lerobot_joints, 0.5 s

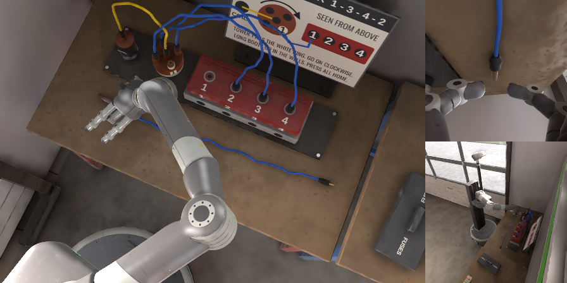R joints 28 79 67 96 146 -51 53, 572 315 67, -14 55 -82, -99 -11 10, 31, tips 0 -28 158, 30 124 157, 0 26 160, -30 124 157. Torso joints 802. Base. Camera 360 -190 1507, 19 13 -97, 58 -81 0
{"j1.pos": 27.8, "j2.pos": 79.2, "j3.pos": 67.1, "j4.pos": 95.7, "j5.pos": 145.5, "j6.pos": -50.7, "j7.pos": 53.0, "grip.pos": 20, "thumb_x.pos": 0.0, "thumb_y.pos": -28.3, "thumb_z.pos": 157.7, "index_x.pos": 30.3, "index_y.pos": 124.4, "index_z.pos": 157.2, "middle_x.pos": 0.0, "middle_y.pos": 26.2, "middle_z.pos": 159.8, "ring_x.pos": -30.3, "ring_y.pos": 124.3, "ring_z.pos": 157.2, "t1.pos": 802.1, "forward.pos": 0.0, "left.pos": 0.0, "turn_left.pos": 0.0}

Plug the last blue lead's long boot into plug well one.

{"j1.pos": 28.4, "j2.pos": 81.7, "j3.pos": 68.0, "j4.pos": 94.8, "j5.pos": 145.7, "j6.pos": -51.7, "j7.pos": 52.5, "grip.pos": 20, "thumb_x.pos": 0.0, "thumb_y.pos": -28.5, "thumb_z.pos": 158.5, "index_x.pos": 30.3, "index_y.pos": 124.5, "index_z.pos": 157.1, "middle_x.pos": 0.0, "middle_y.pos": 26.3, "middle_z.pos": 159.7, "ring_x.pos": -30.3, "ring_y.pos": 124.3, "ring_z.pos": 157.2, "t1.pos": 801.6, "forward.pos": 0.0, "left.pos": 0.0, "turn_left.pos": 0.0}
